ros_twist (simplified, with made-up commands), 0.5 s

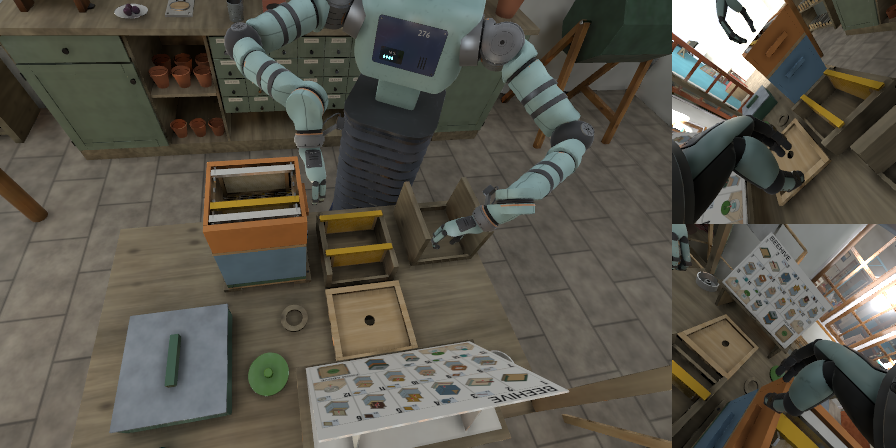R 553 -82 377, 0 0 -100, 88 48 0, 26, tips 13 20 104, 18 58 105, 3 59 105. L 489 260 264, 0 0 -100, -49 87 0, 31, tips 12 -18 104, 18 -61 105, 4 -61 105. Base. Camera 1032 82 985, -56 -12 -82, -33 94 8

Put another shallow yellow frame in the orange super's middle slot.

right_twist: {linear: {x: -0.081, y: 0.181, z: -0.096}, angular: {x: 0.00, y: 0.01, z: 0.01}}
right_gripper: {position: 0.026}
right_thumb: {thumb_x: 0.000, thumb_y: 0.000, thumb_z: 0.000}
right_index: {index_x: 0.000, index_y: 0.000, index_z: 0.000}
right_middle: {middle_x: 0.000, middle_y: 0.000, middle_z: 0.000}
left_twist: {linear: {x: 0.000, y: 0.001, z: 0.000}, angular: {x: 0.00, y: 0.00, z: 0.00}}
left_gripper: {position: 0.031}
left_thumb: {thumb_x: 0.000, thumb_y: 0.000, thumb_z: 0.000}
left_index: {index_x: 0.000, index_y: 0.000, index_z: 0.000}
left_middle: {middle_x: 0.000, middle_y: 0.000, middle_z: 0.000}
cmd_vel: {linear: {x: 0.000, y: 0.000}, angular: {z: 0.000}}
